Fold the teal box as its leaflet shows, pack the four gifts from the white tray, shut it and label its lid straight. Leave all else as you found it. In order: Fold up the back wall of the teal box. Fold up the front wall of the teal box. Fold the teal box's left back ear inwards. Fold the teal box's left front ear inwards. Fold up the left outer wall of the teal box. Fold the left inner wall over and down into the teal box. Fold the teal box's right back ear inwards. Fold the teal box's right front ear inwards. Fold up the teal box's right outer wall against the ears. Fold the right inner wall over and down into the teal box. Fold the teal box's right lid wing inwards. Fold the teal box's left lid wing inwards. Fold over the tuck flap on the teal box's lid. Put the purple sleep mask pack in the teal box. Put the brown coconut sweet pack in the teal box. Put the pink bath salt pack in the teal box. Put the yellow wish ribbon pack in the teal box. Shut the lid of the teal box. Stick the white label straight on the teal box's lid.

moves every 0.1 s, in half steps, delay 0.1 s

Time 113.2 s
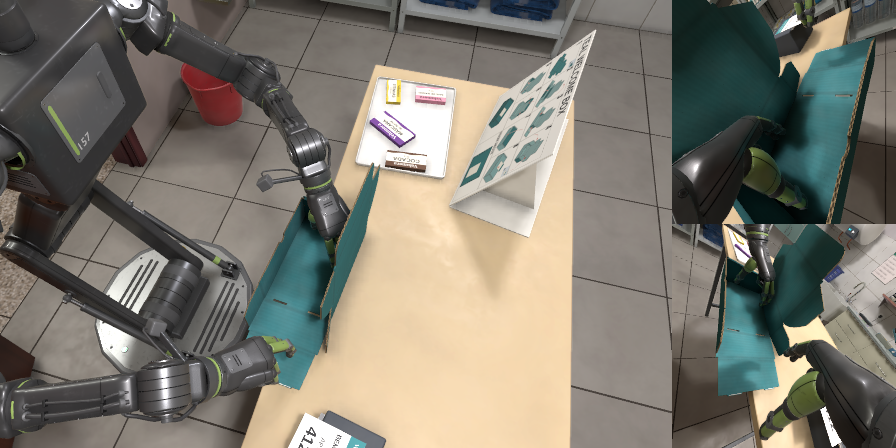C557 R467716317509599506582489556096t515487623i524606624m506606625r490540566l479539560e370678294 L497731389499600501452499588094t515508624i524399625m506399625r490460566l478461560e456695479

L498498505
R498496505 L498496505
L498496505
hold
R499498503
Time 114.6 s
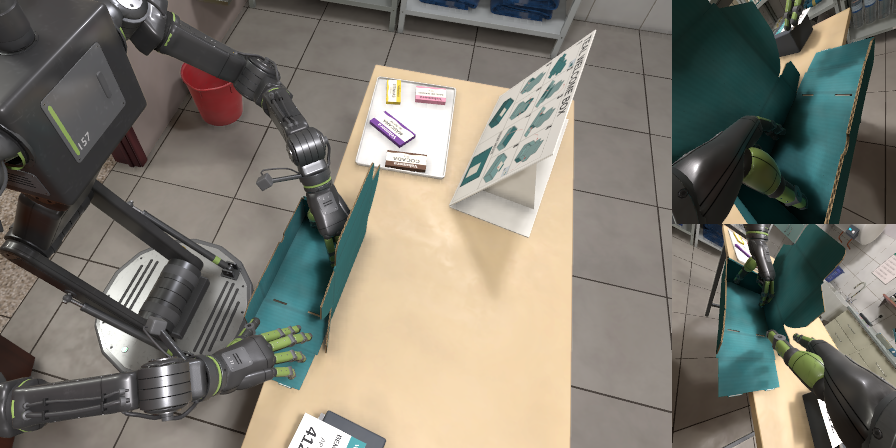C557 R467716318509599506582489556032t565598577i526640601m505649607r481637605l459610596e371678294 L497731390499600501452499588094t515508624i524399625m506399625r490460566l478461560e456695480

Rt494500504i501497503m500484511r501500500l501507495
Rt492491512i502486512m500431518r503458520l502487508
Rt483486516i503478515m500396485r506409504l510443509
Rt476484512m501414450r507405458l517422479
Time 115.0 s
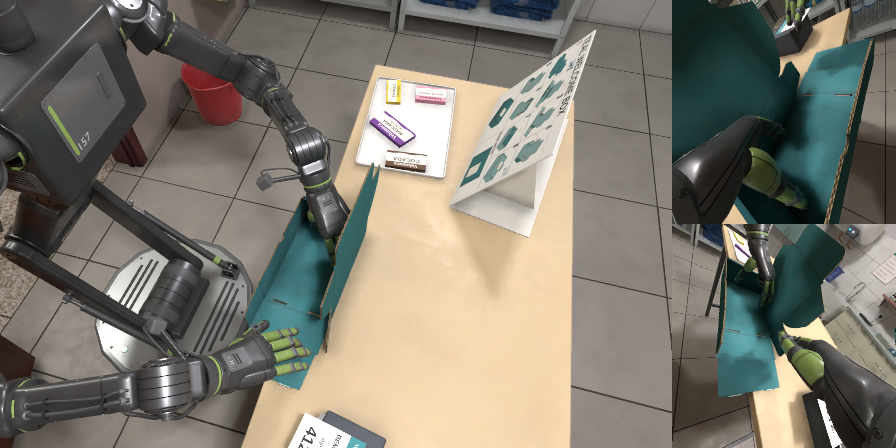C557 R467716318509599506582489556000t553592588i528624615m505579623r485594621l463595603e370678294 L497731390499600501452499588094t515508624i524399625m506399625r490460566l478461560e456695480

Rt480487506i501489506m500461443r505442441l515441455
Rl509479458
Rt496497500i500499500l503499479
Rt500497502i500499500m500500496r500501494l501501493
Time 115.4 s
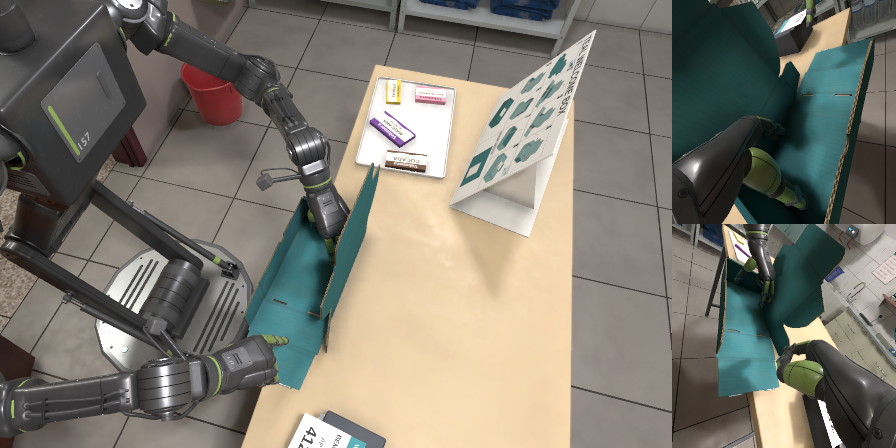C557 R467716318509599506582489556000t533580594i528609623m505540566r490537562l478537558e370678294 L497731390499600501452499588094t515508624i524399625m506399625r490460566l478461560e456695480

Rt500498501i501501499 L497504503e503496501
Ri501503498 L494524502e496504502
Ri501504498 L493538503500498500500e489512500
L488540503
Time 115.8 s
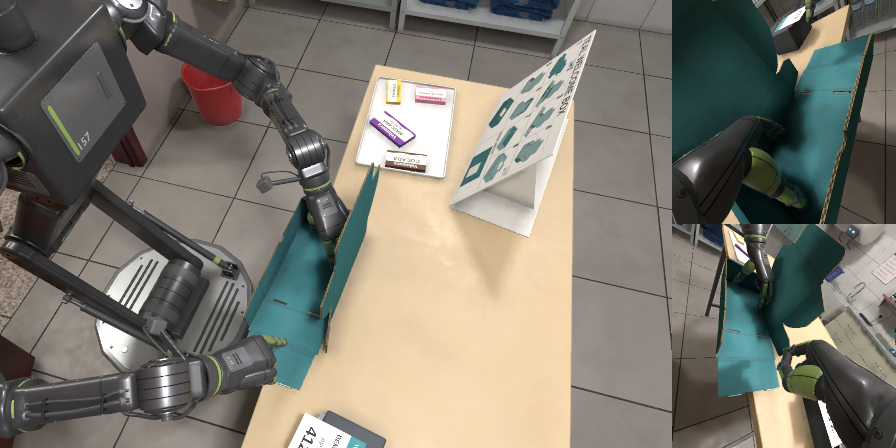C557 R467716318509599506582489556000t533578595i529606624m505540564r490537559l478538555e370677294 L496736390499600502451498587094t515508624i524399625m506399625r490460566l478461560e455696480

L491528504
L492524506
hold
Lm502500502
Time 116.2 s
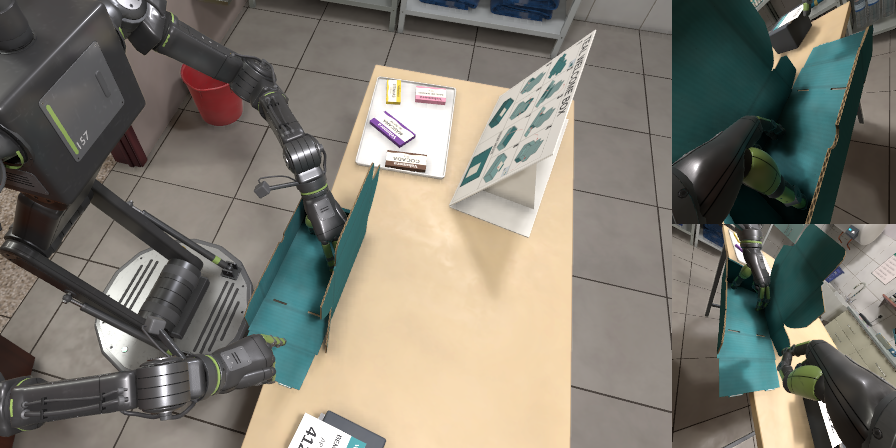C557 R467716318509599506582489556000t533578595i529606624m505540564r490537559l478538555e371678294 L496737390501600500451501587094t514508624i524399625m505399624r490460566l478461560e454697481

hold
R514500498500498500500 Lt501499500
R552508489498494501500 Lm502499502
R584516482497492503500 Lt501499500m502499502
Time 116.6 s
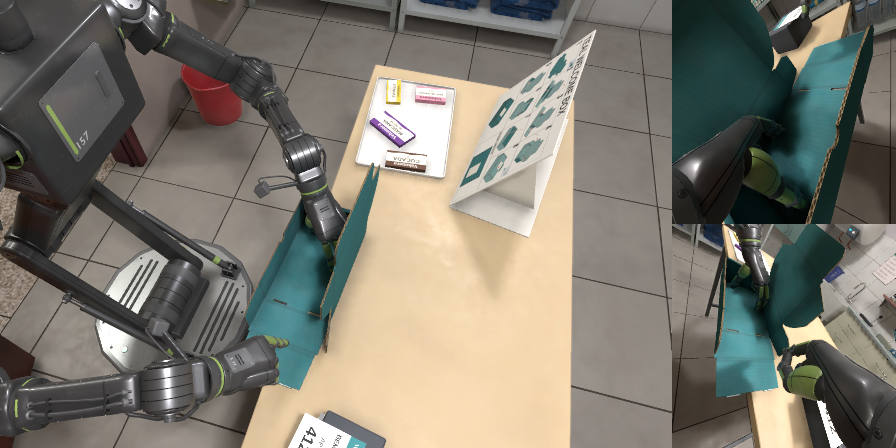C557 R472717317509599506581490558000t533578595i529606624m505540564r490537559l478538555e376679296 L496737390502600499450501587095t514508624i524399625m505399625r490460566l478461560e453697481

R595520479497492503500
R590522487497492503500
R573532512496494502500 Lm502498502
R555544533 Lt501498501
